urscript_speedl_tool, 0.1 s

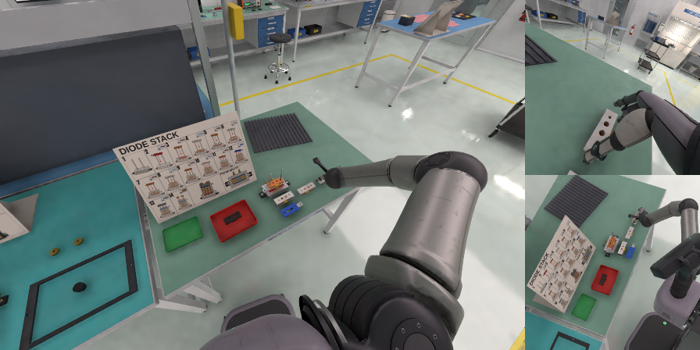R 279 640 496, -22 89 41, 87 0 49, 60, tips 13 -11 103, 12 88 104, 5 36 62, -9 34 55. Base. Head -18 52. Camera 672, 0 79 61, 100 0 0

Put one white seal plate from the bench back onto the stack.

speedl(in_tool([-0.018, 0.002, 0.047, 0.00, 0.00, 0.00]), a=5)
rq_move(65)
set_thumb([0.000, 0.000, 0.000])
set_index([0.000, 0.000, 0.000])
set_middle([0.000, 0.000, 0.000])
set_ring([0.000, 0.000, 0.000])
set_base([0.000, 0.000, 0.00])
set_head([0.00, 0.00])
